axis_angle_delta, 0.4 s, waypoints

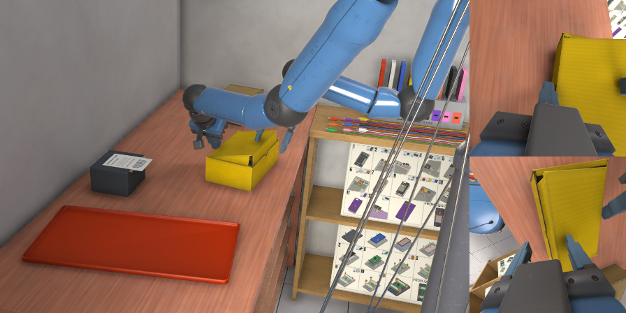R 469 -45 106, 24 7 -97, 93 27 25, 70. L 618 25 77, 16 -56 -81, -96 -27 0, 0. Base. Camera -335 1136 725, 56 -71 -43, -77 -64 4

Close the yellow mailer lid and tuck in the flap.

right position: -0.4 -0.1 -4.2; rotation: -0.20 0.39 -0.90 0.3; gripper: 7.0
left position: 0.8 1.2 0.8; rotation: -0.12 -0.02 -0.99 0.9; gripper: 0.0
base: 0.0 0.0 0.0
